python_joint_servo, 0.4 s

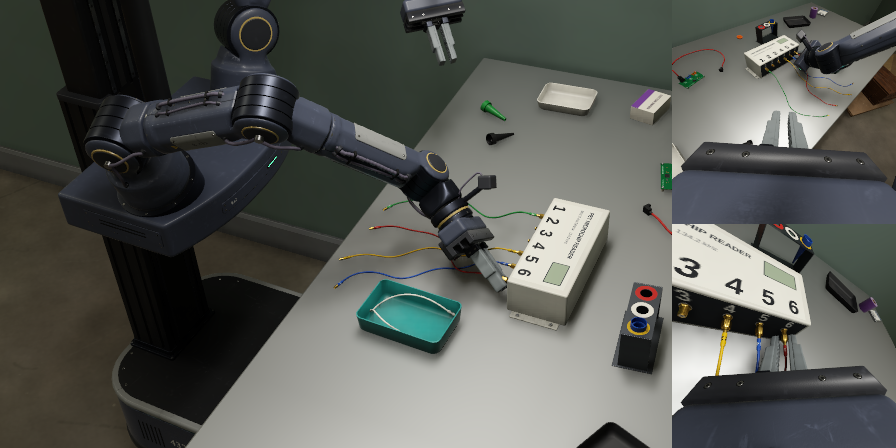R joints -9 71 11 70 64 -54 74, 734 -112 33, 78 -36 -52, 1 -81 58, 12. L joints 52 11 35 111 43 41 78, 485 240 214, 56 -60 -57, -73 -68 1, 11. Torso joints 468. Camera 1183 -1252 1179, -43 65 -63, 87 48 -10
right.servo_j([-0.155, 1.233, 0.193, 1.223, 1.122, -0.940, 1.296])
right.gripper.move(0.012)
left.servo_j([0.916, 0.187, 0.604, 1.944, 0.744, 0.712, 1.369])
left.gripper.move(0.011)
torso.move(0.468)

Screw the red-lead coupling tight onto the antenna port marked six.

right.servo_j([-0.165, 1.199, 0.208, 1.234, 1.159, -0.944, 1.254])
right.gripper.move(0.011)
left.servo_j([0.917, 0.183, 0.604, 1.946, 0.746, 0.714, 1.368])
